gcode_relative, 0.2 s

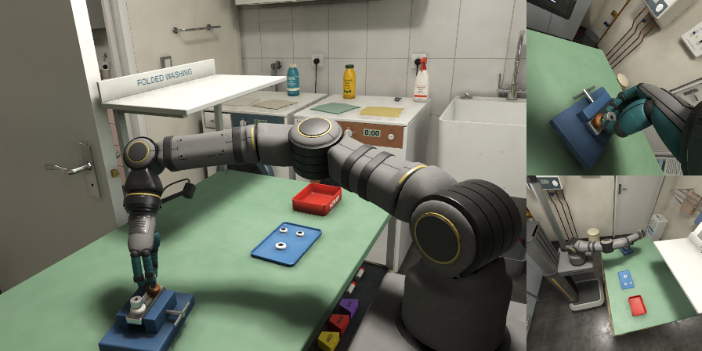R 536 103 88, 1 0 -100, -45 89 0, 12, tips 14 26 104, 20 50 104, 6 51 105. Base. Camera 35 534 512, 48 -80 -36, -87 -49 -6

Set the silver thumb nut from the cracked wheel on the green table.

G91 G1 X0.8 Y0.2 Z8.2 A-0.1 B-0.1 C-3.6 S0.0
